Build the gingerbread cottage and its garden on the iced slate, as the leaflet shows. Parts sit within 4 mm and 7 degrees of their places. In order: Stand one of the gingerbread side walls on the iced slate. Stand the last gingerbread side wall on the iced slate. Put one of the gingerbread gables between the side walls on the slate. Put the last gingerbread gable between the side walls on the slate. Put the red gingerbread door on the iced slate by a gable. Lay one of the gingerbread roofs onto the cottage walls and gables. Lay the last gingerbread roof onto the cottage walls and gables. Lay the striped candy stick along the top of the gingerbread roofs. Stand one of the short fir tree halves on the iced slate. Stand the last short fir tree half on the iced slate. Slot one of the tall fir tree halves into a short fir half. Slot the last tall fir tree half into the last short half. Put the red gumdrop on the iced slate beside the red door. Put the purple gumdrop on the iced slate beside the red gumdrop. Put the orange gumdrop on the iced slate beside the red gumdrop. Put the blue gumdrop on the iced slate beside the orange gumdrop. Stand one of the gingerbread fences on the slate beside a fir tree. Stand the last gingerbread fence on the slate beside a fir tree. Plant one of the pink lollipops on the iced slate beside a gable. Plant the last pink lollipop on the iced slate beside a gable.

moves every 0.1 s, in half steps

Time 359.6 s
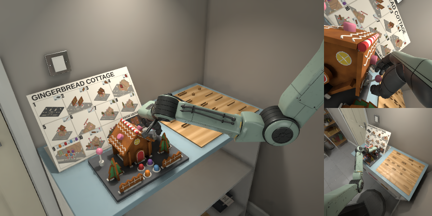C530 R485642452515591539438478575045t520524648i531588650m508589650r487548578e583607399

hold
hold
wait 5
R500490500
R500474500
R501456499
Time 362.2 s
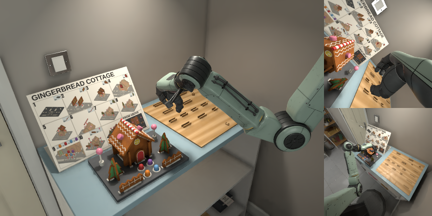C530 R505609442515591539438478575046t520524648i531588650m508589650r487548579e589610396

hold
hold
hold
hold
hold
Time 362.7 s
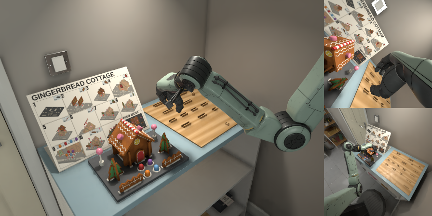C530 R505609442515591539438478575046t520524648i531588650m508589650r487548579e589610396

hold
hold
hold
hold
hold
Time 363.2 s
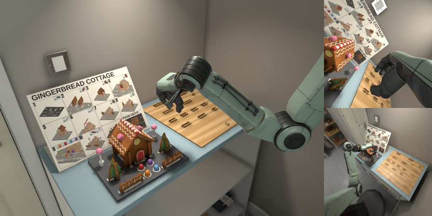C530 R505609442515591539438478575046t520524648i531588650m508589650r487548579e589610396

done
